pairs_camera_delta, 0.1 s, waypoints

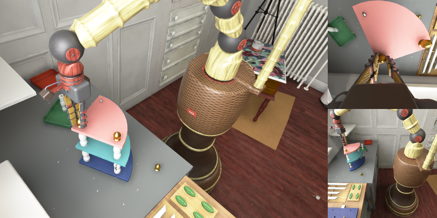R -282 39 758, -15 70 70, 79 51 -34, 22. Base. Camera 1628, 14 -70 -70

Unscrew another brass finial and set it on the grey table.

position x=+0 y=+2 z=+3 rotation rx=+0.0 ry=+0.1 rz=+0.1 grip=-22
